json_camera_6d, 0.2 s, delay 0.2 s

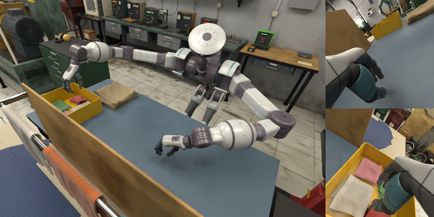R -609 -139 1188, 2 75 67, -62 53 -58, 43, tips 21 27 153, 30 90 155, 6 90 155. L 12 241 935, -29 72 63, 94 35 2, 25, tips 21 -36 153, 30 -80 155, 6 -81 154. Base. Camera 825, 5 -79 -61
{"right": {"position": [-0.609, -0.139, 1.188], "rotation": [0.782, 0.405, -0.474, -0.624, 0.528, -0.577], "gripper": 0.043, "thumb": [0.021, 0.027, 0.153], "index": [0.030, 0.090, 0.155], "middle": [0.006, 0.090, 0.155]}, "left": {"position": [0.012, 0.241, 0.935], "rotation": [0.208, -0.594, 0.777, 0.935, 0.353, 0.020], "gripper": 0.025, "thumb": [0.021, -0.036, 0.153], "index": [0.030, -0.080, 0.155], "middle": [0.006, -0.081, 0.154]}, "base": [0.000, 0.000, 0.000]}

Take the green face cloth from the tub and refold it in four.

{"right": {"position": [-0.627, -0.157, 1.192], "rotation": [0.764, 0.423, -0.487, -0.645, 0.517, -0.563], "gripper": 0.044, "thumb": [0.022, 0.026, 0.153], "index": [0.030, 0.090, 0.155], "middle": [0.006, 0.091, 0.155]}, "left": {"position": [0.013, 0.241, 0.935], "rotation": [0.208, -0.594, 0.777, 0.935, 0.353, 0.020], "gripper": 0.025, "thumb": [0.021, -0.036, 0.153], "index": [0.030, -0.080, 0.155], "middle": [0.006, -0.081, 0.154]}, "base": [0.000, 0.000, 0.000]}
